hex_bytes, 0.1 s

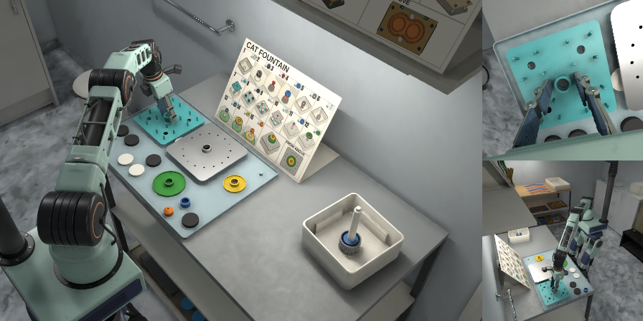R -261 1159 1344, 14 98 11, 63 -1 -77, 46. Base. Camera 1205, -1 72 69, 100 1 0

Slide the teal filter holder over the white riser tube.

800800800800800800AB6800800800
